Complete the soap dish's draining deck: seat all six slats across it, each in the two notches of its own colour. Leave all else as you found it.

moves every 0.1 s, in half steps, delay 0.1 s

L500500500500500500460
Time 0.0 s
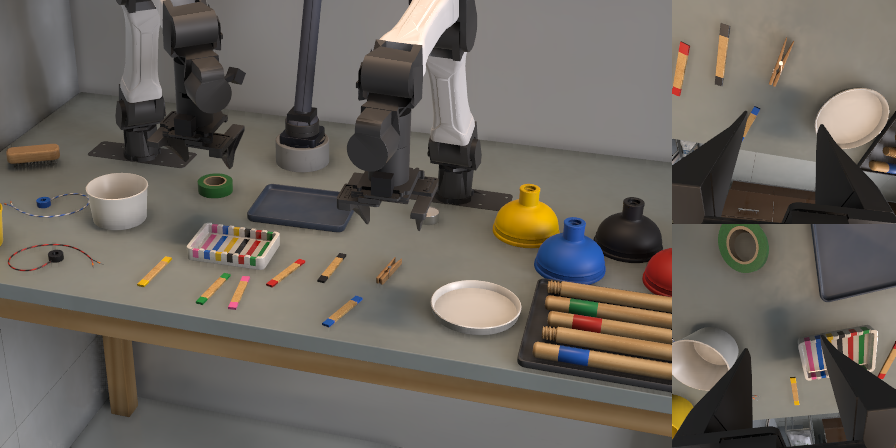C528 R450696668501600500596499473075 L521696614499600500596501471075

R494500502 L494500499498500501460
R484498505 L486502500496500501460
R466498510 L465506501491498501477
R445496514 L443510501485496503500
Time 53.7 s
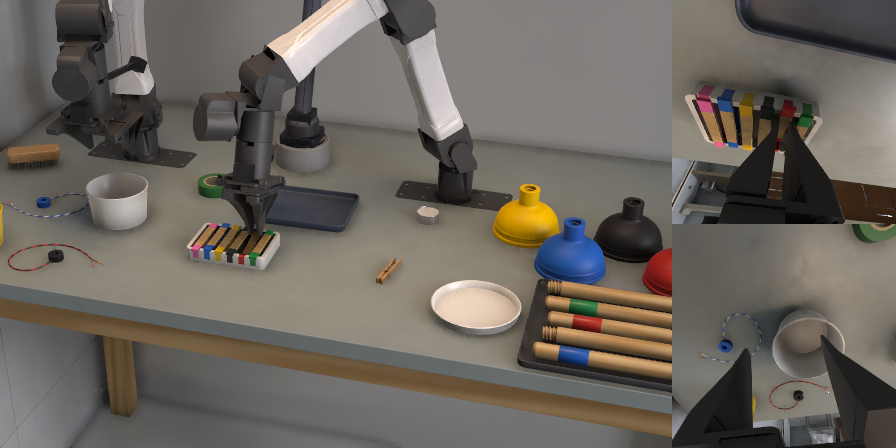C528 R406696680499600499596501472075 L467716646488594469595502470011

L498484497477498508500
L497486492477498508500
L498488489478498507500
L497492488484500505500
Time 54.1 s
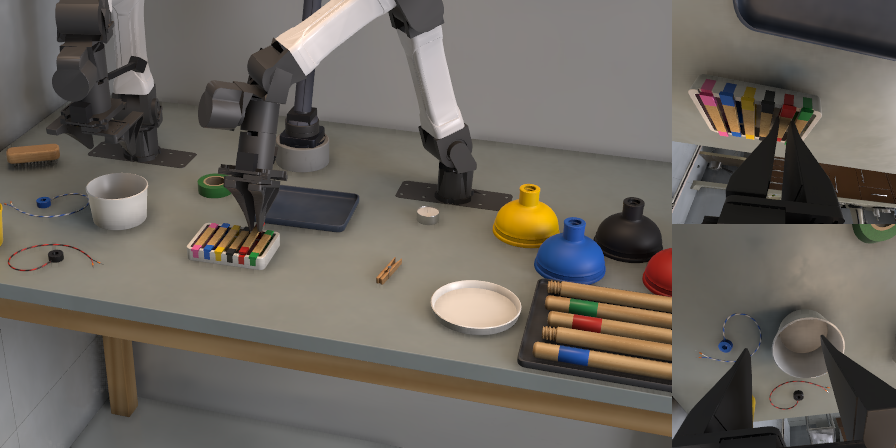C528 R406696680499600499596501472075 L467714645486590459596502471011

L497496488491500504500
L496500491
hold
L499500496497500499500
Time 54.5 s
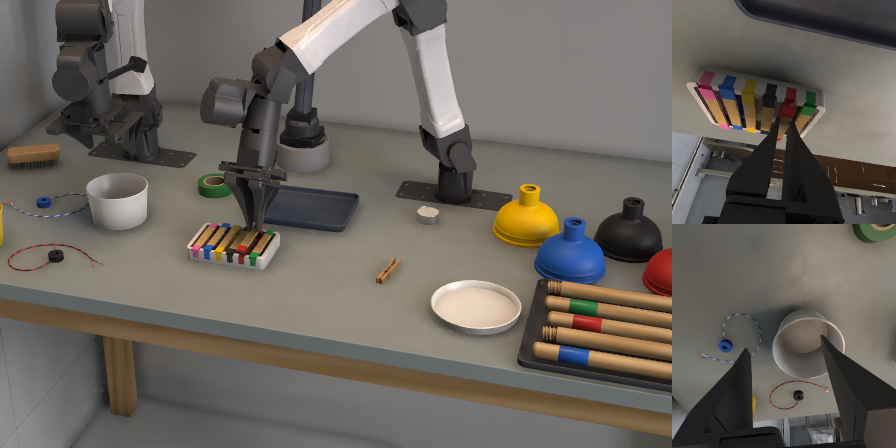C528 R406696680499600499596501472075 L466713643484587453596502471011

hold
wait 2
L499504498
L499508498
L499512498497498499500
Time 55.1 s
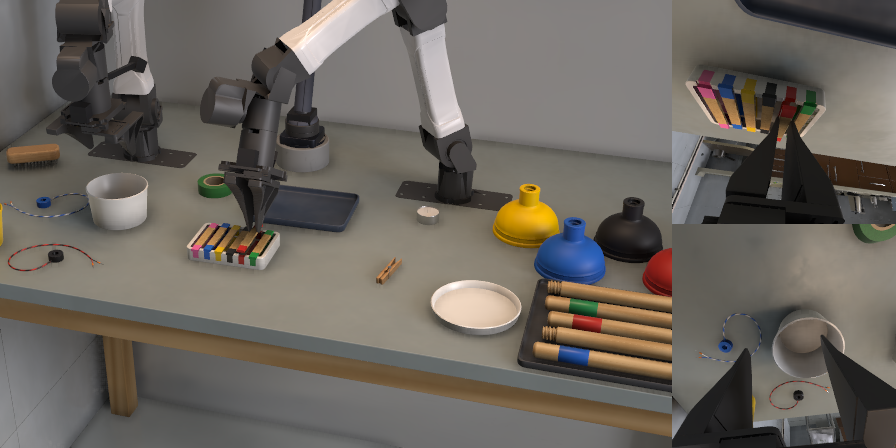C528 R406696680499600499596501472075 L466713643484586452596502471011

L501514497
L501514497
L499512498
hold
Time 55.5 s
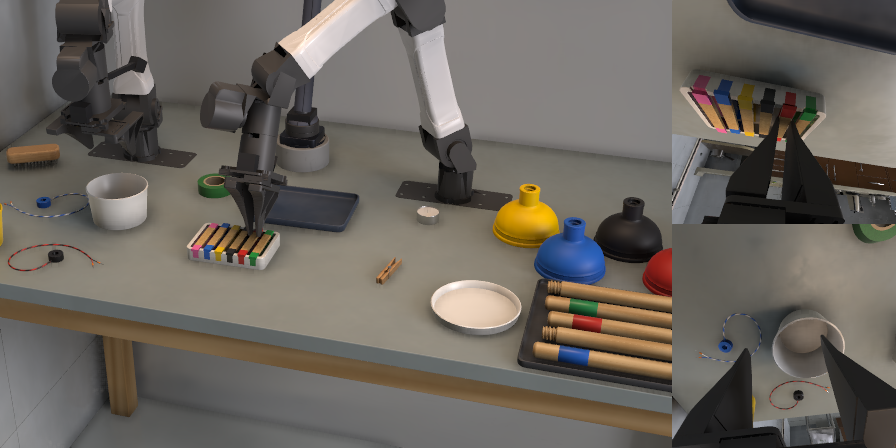C528 R406696680499600499596501472075 L466716643484586451596501471011

hold
L500504500500500500504
L500502500
hold
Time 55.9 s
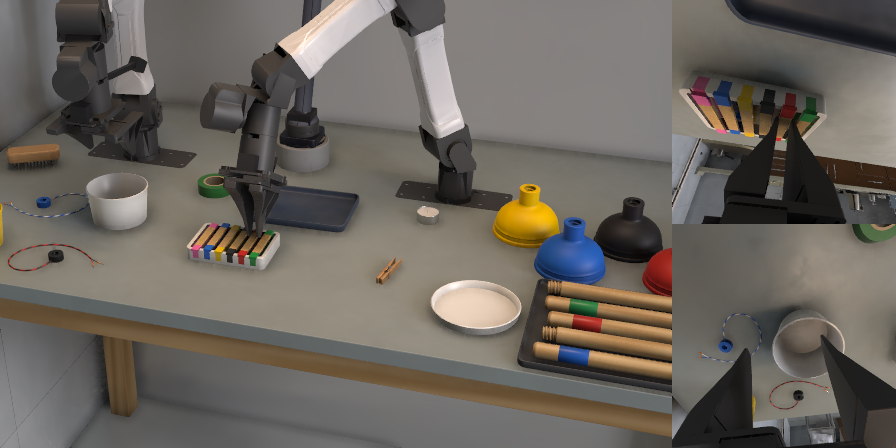C528 R406696680499600499596501472075 L466716643485586451596501472015

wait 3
L500498500
L498490501
L497478502
L489468502
L473468506501500502500
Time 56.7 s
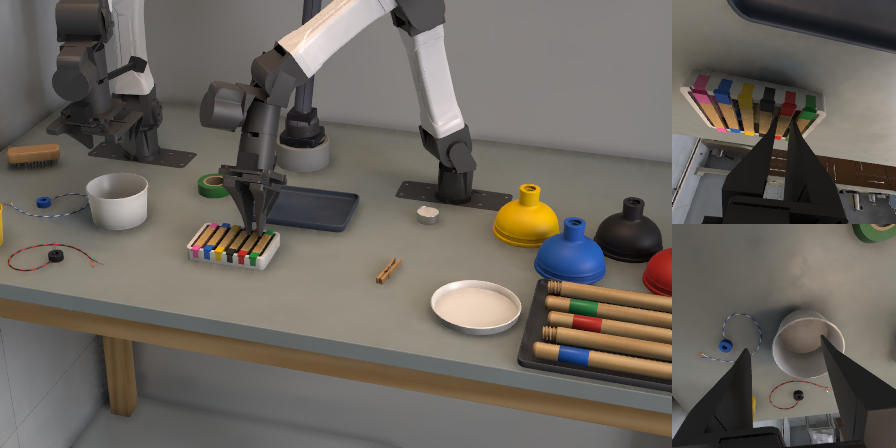C528 R406696680499600499596501472075 L466714643485586451596501471015

L454474511
L437486517502500499500
L429496523
L435506521502500499500
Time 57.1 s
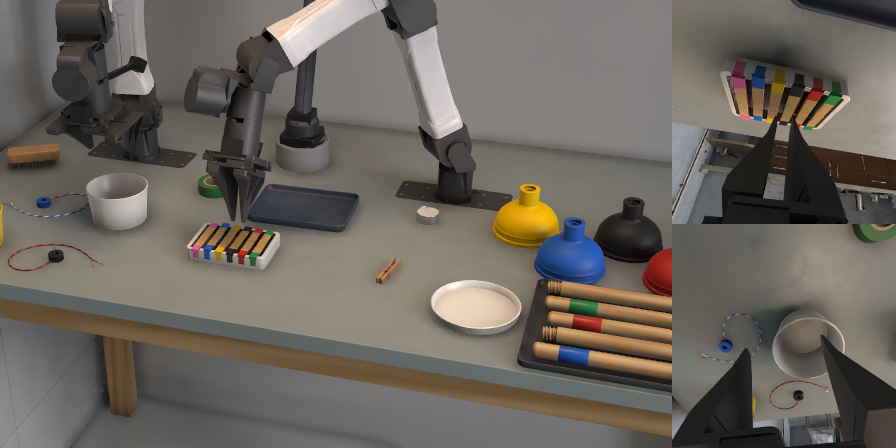C528 R406696680499600499596501472075 L458709645483586452596502471015

L450514516
L471516510
L488514503
hold
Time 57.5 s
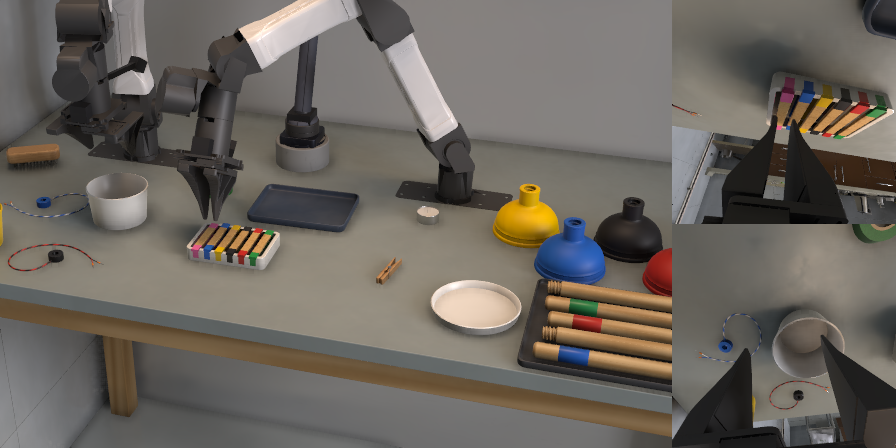C528 R406696680499600499596501472075 L448711648483586453595502470015

L499504498
hold
hold
L499506498
L499512498
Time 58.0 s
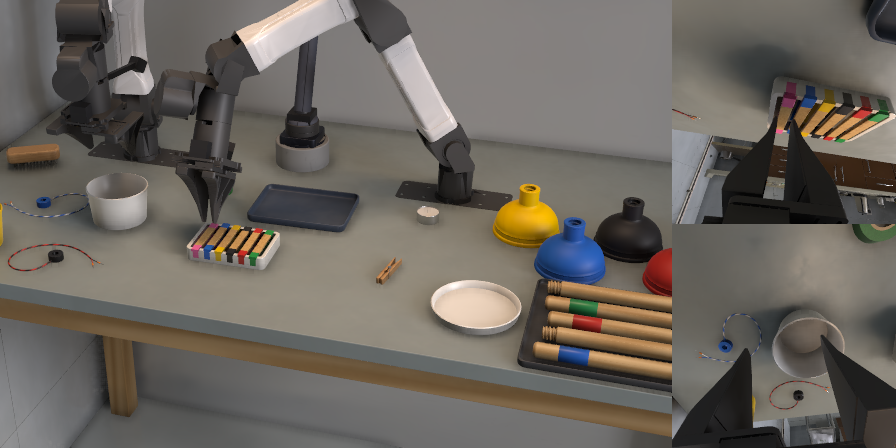C528 R406696680499600499596501472075 L448712649484587453595502470015

L498518497
L498518497
L499516498
L502512499
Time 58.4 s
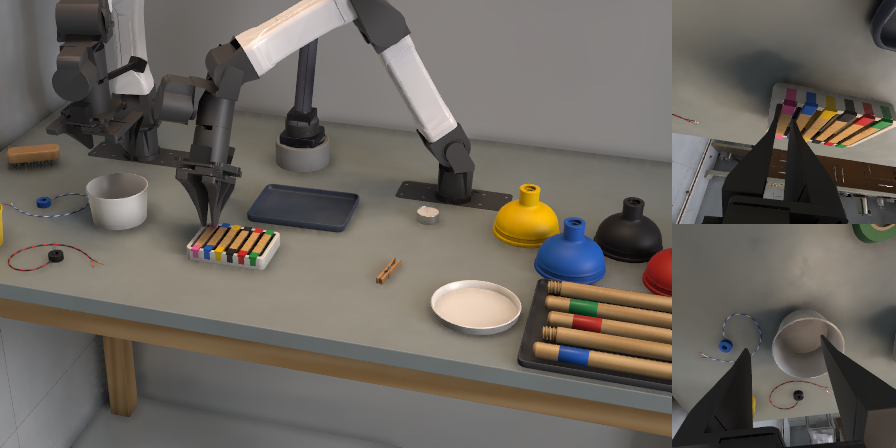C528 R406696680499600499596501472075 L448714648484587453595502470015

hold
L499504498
hold
hold
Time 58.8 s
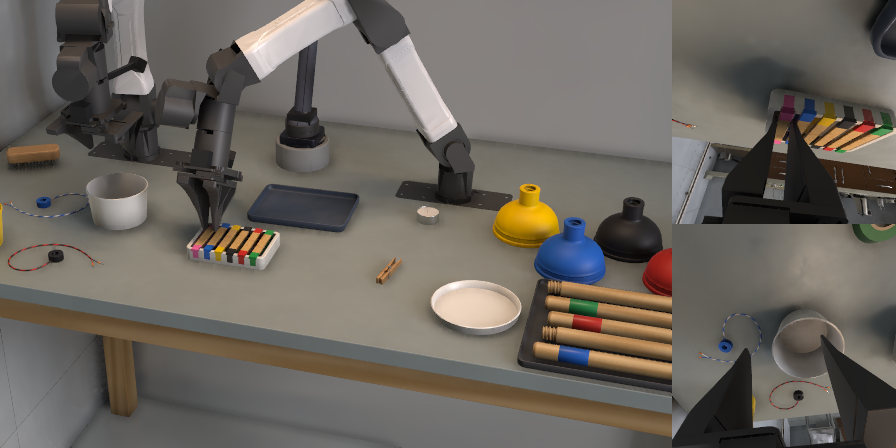C528 R406696680499600499596501472075 L448716649484587453595502470015

L498500497498498501495
hold
hold
L499500498500498500497
hold
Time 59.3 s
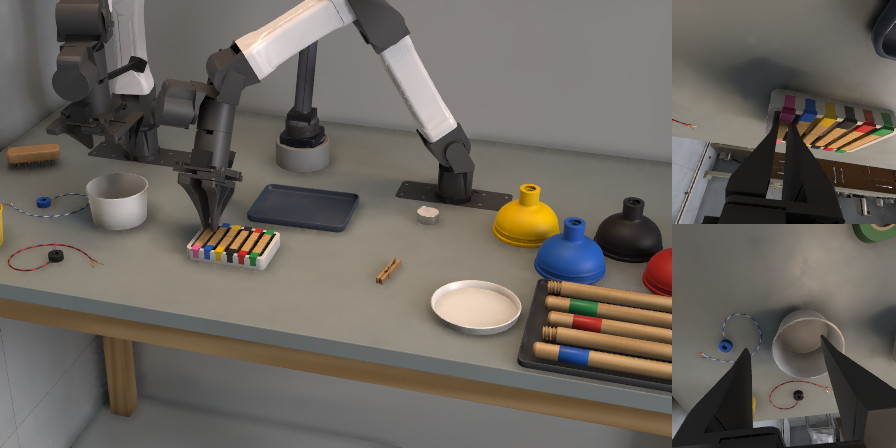C528 R406696680499600499596501472075 L448716649484587453596502471012

L499500498
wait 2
L500500500
L499498503
L501500504
hold
L502504503
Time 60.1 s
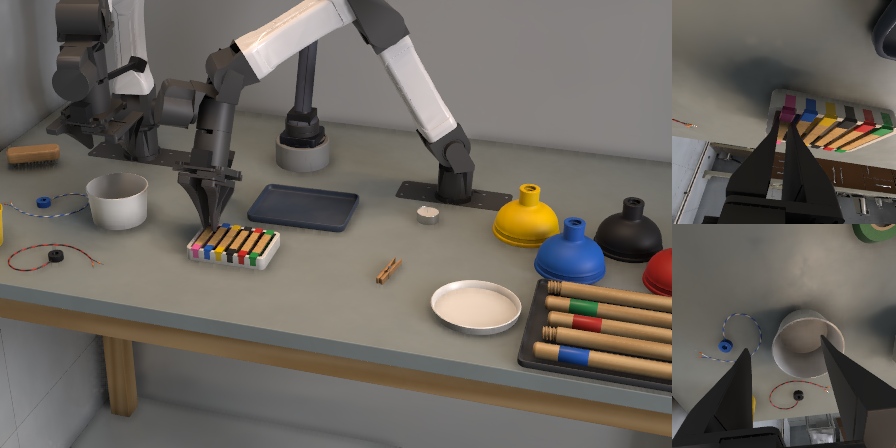C528 R406696680499600499596501472075 L448715649484587453596502471011

L501506502
L501506502
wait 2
L502500503
L501498504
L502498506
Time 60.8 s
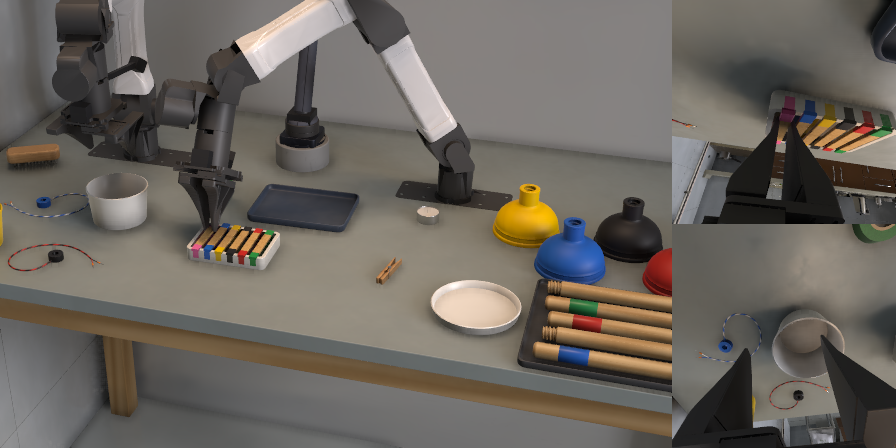C528 R406696680499600499596501472075 L448716649484587452596502471011

hold
L503502505
L502506503
hold
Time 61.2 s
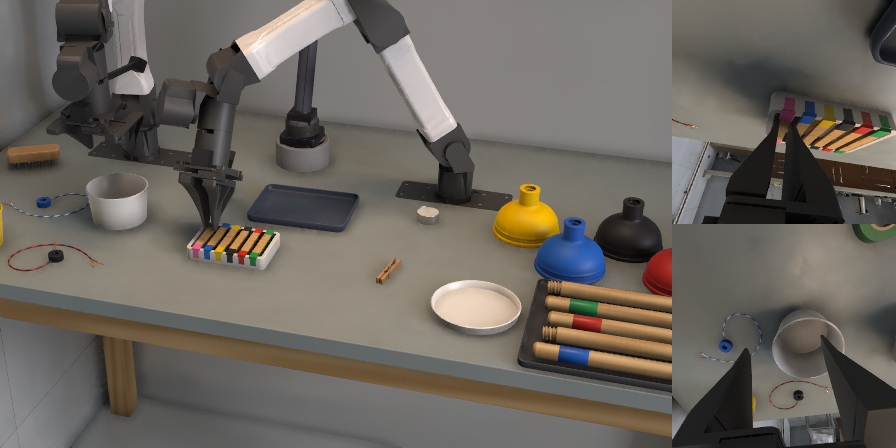C528 R406696680499600499596501472075 L448716650484586452596502471011

hold
L501502502500500500504
L500502500
hold
hold
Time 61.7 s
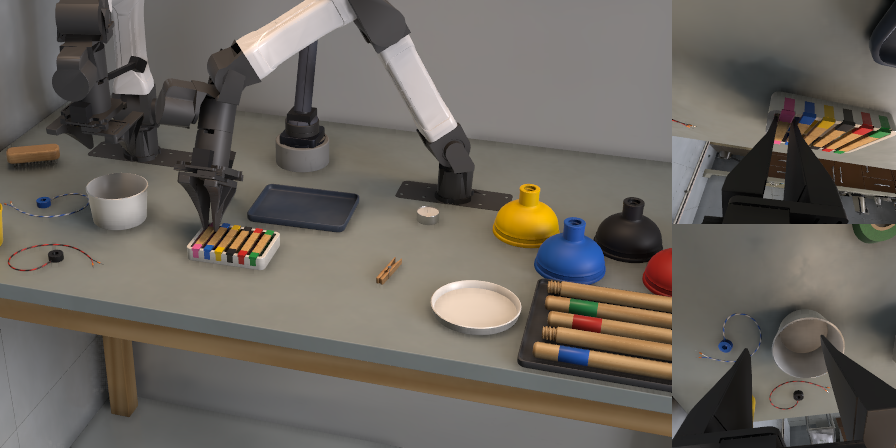C528 R406696680499600499596501472075 L448716649484586452596502471015

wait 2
L500496500
L500490500
L502480503502500499500
L507470503506500498500
L515462505512500497500
L521458510518500495500
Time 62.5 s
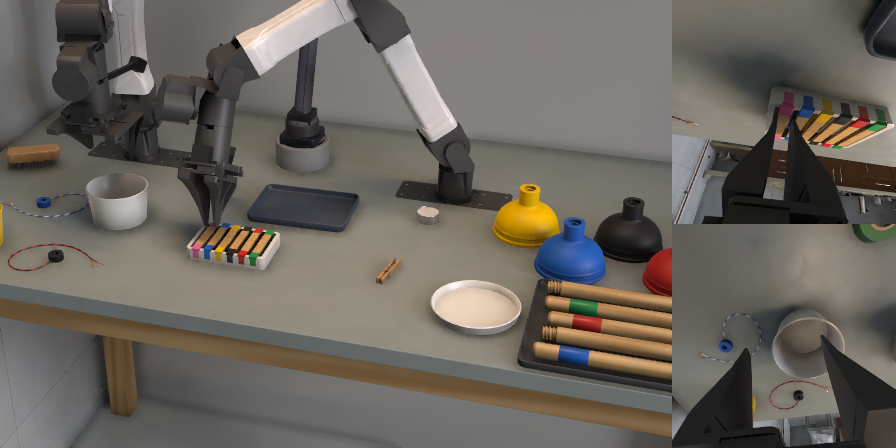C528 R406696680499600499596501472075 L448714649484587453596501471015

L529458512523500495500
L532458513524502494500
L535458513526502493500
L535458513526502493500
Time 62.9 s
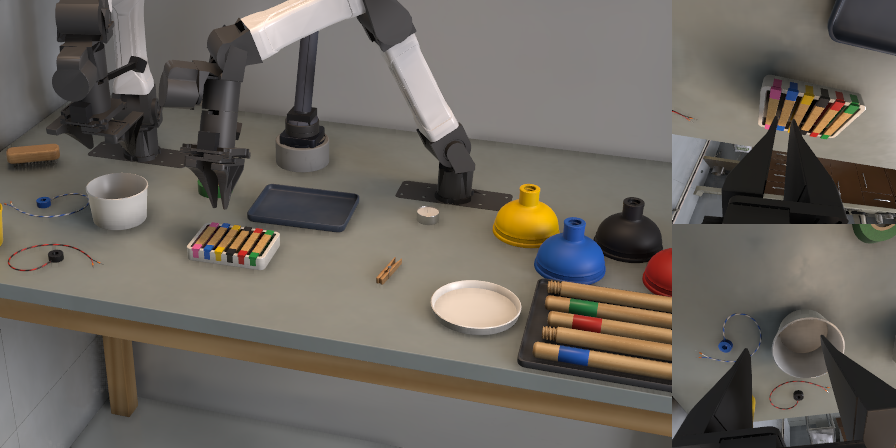C528 R406696680499600499596501472075 L453706651487593465596502472015

L536458515526502493500
L536458512526502493500
L536462512529500493500
L535466513527500494500
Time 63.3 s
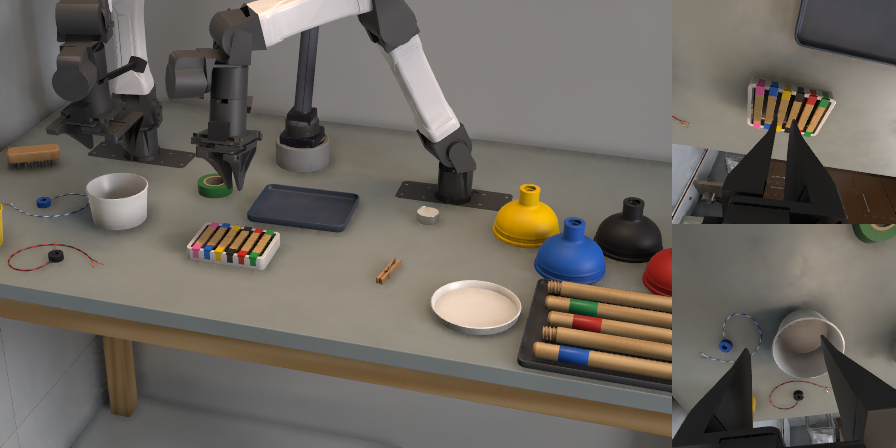C528 R406696680499600499596501472075 L459698653492598481596502471015

L530474514524502494500
L525480510520502494500
L519488507514502496500
L510494505508500497500
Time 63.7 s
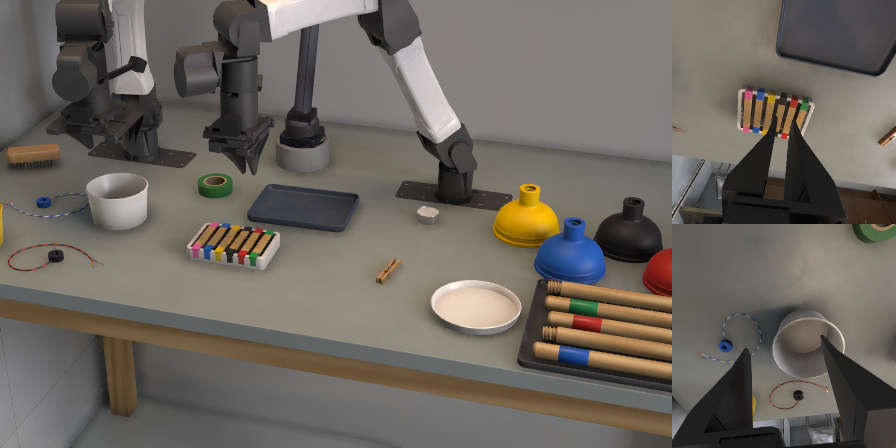C528 R406696680499600499596501472075 L465693655495600496596503471015

L504498502
hold
hold
hold
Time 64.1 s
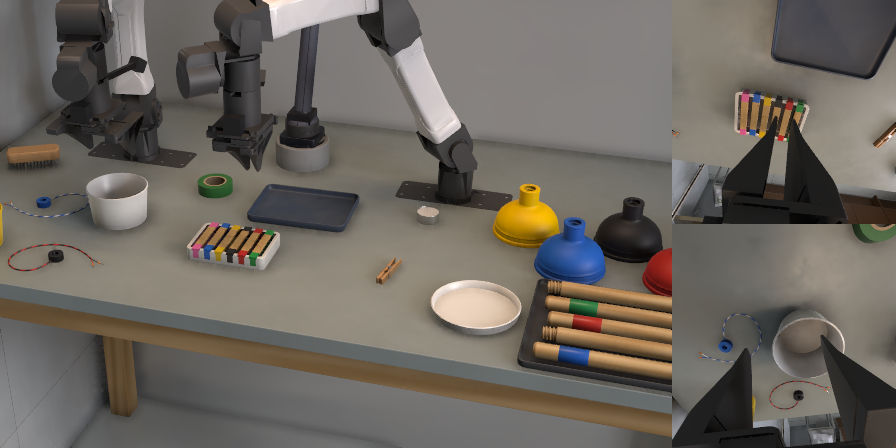C528 R406696680499600499596501472075 L466692656496600499596503472015

hold
hold
hold
hold
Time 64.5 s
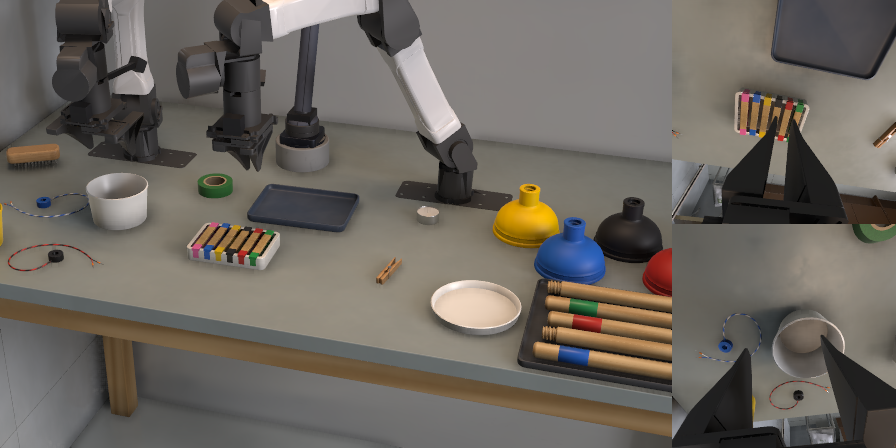C528 R406696680499600499596501472075 L466692656496600499596503472015

hold
hold
hold
hold
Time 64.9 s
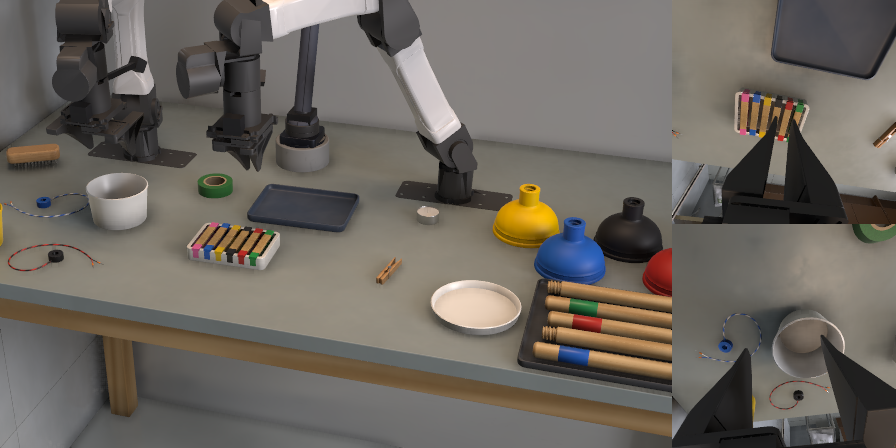C528 R406696680499600499596501472075 L466692656496600499596503472015

done
